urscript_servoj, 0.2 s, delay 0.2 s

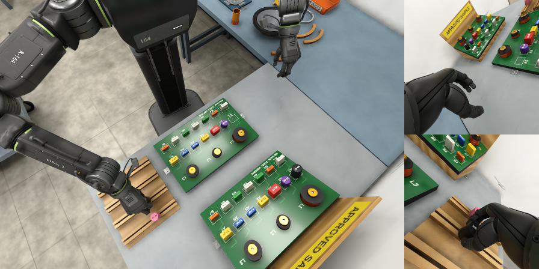R joints 91 62 -122 97 52 -30 53, 549 -319 24, 0 0 -100, 99 15 0, 27, tips 12 19 105, 20 58 106, 5 59 106, -9 34 56, -18 32 50. L joints 115 102 -120 138 66 -56 27, 382 326 153, 0 0 -100, -97 25 0, 39, tips 12 -14 105, 20 -65 106, 5 -65 105, -8 -33 56, -18 -32 50. Torso joints 744. Base. Camera 658 -136 702, -32 15 -94, 48 88 -2
servoj([1.5862, 1.0841, -2.1238, 1.7010, 0.9060, -0.5284, 0.9295]) # right
rq_move(170) # right
set_thumb([0.012, 0.019, 0.105]) # right
set_index([0.020, 0.058, 0.106]) # right
set_middle([0.005, 0.059, 0.106]) # right
set_ring([-0.009, 0.034, 0.056]) # right
set_little([-0.018, 0.032, 0.050]) # right
servoj([2.0107, 1.7851, -2.1025, 2.4048, 1.1604, -0.9785, 0.4753]) # left
rq_move(133) # left
set_thumb([0.012, -0.014, 0.105]) # left
set_index([0.020, -0.065, 0.106]) # left
set_middle([0.005, -0.065, 0.105]) # left
set_ring([-0.008, -0.033, 0.056]) # left
set_little([-0.018, -0.032, 0.050]) # left
set_torso([0.744])
set_base([0.000, 0.000, 0.0000])

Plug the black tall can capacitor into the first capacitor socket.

servoj([1.5872, 1.0851, -2.1237, 1.7024, 0.9063, -0.5296, 0.9294]) # right
rq_move(226) # right
set_thumb([0.014, 0.035, 0.100]) # right
set_index([0.019, 0.049, 0.104]) # right
set_middle([0.005, 0.051, 0.103]) # right
set_ring([-0.009, 0.034, 0.054]) # right
set_little([-0.018, 0.032, 0.049]) # right
rq_move(132) # left
set_middle([0.005, -0.066, 0.105]) # left
set_base([0.000, 0.000, 0.0003])
